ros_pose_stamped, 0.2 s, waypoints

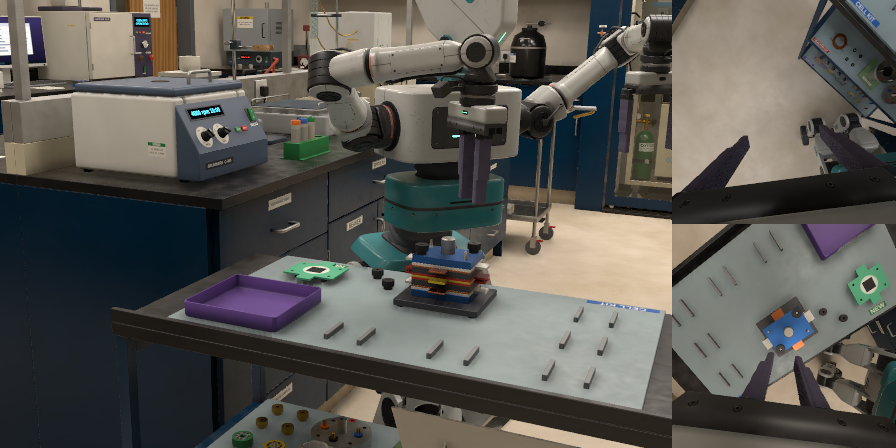R 498 -217 216, 0 0 -100, -100 2 0, 37. L 336 356 256, 0 0 -100, 0 -100 0, 128. Base. Camera 1742 -1033 521, -89 39 -24, 40 92 1
right_pose: {position: {x: 0.4980, y: -0.2167, z: 0.2158}, orientation: {x: 0.699, y: -0.715, z: -0.001, w: 0.002}}
right_gripper: {position: 0.0367}
left_pose: {position: {x: 0.3359, y: 0.3557, z: 0.2556}, orientation: {x: -1.000, y: 0.000, z: -0.001, w: 0.001}}
left_gripper: {position: 0.1280}
base: {forward: 0.0000, left: 0.0000, turn_left: 0.000}

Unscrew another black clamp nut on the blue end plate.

right_pose: {position: {x: 0.5045, y: -0.2119, z: 0.1708}, orientation: {x: 0.589, y: -0.808, z: -0.001, w: 0.002}}
left_pose: {position: {x: 0.3359, y: 0.3553, z: 0.2557}, orientation: {x: -1.000, y: 0.000, z: 0.000, w: 0.000}}
